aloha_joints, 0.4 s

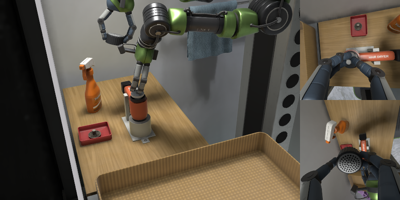R joints -27 -1 117 -26 -65 -141, 532 -47 300, 29 11 -95, -95 17 -27, 50, tips 0 -36 145, 12 30 146, -12 31 145. L joints -11 1 99 30 -85 81, 522 101 176, 35 10 -93, -22 -96 -19, 1, tips 0 10 145, 12 -5 145, -12 -13 147. Torso joints 765. Base. Camera 805 982 677, -30 -81 -51, -93 38 -5
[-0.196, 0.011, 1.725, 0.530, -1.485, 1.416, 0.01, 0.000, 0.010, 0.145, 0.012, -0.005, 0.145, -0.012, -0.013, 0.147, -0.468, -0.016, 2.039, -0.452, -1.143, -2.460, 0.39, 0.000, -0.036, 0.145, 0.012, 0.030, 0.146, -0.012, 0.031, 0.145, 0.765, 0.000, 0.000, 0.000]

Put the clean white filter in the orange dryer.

[-0.195, 0.008, 1.690, 0.533, -1.453, 1.395, 0.00, 0.000, 0.007, 0.143, 0.012, -0.004, 0.145, -0.012, -0.008, 0.145, -0.468, -0.015, 2.038, -0.452, -1.143, -2.460, 0.28, 0.000, -0.001, 0.134, 0.012, 0.002, 0.136, -0.012, 0.003, 0.136, 0.765, 0.000, 0.000, 0.000]
